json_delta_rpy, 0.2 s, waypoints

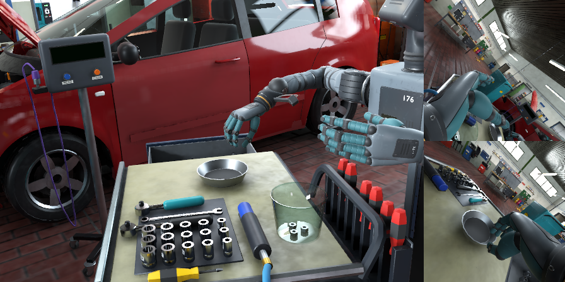R 355 -372 223, 35 -1 -94, 94 2 35, 23, tips 15 29 123, 21 67 125, 4 67 125, -13 69 122, -27 71 109. L 446 121 433, -3 -99 10, -99 2 -10, 96, tips 15 12 123, 21 -106 124, 4 -106 125, -13 -107 122, -28 -104 102. Camera 1063 644 687, -48 -81 -34, -85 53 -6

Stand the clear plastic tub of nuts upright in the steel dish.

{"right": {"position": {"x": -10.0, "y": -46.5, "z": 16.9}, "rotation": {"roll": 0.2, "pitch": -0.6, "yaw": -7.0}, "grip": 0.38, "thumb": {"thumb_x": -0.1, "thumb_y": -8.9, "thumb_z": 1.1}, "index": {"index_x": 0.0, "index_y": 6.2, "index_z": -0.1}, "middle": {"middle_x": -0.1, "middle_y": 5.1, "middle_z": 0.6}, "ring": {"ring_x": 0.0, "ring_y": 5.2, "ring_z": 0.0}, "little": {"little_x": 0.0, "little_y": 4.6, "little_z": 0.0}}, "left": {"position": {"x": 0.1, "y": -0.2, "z": 0.2}}}
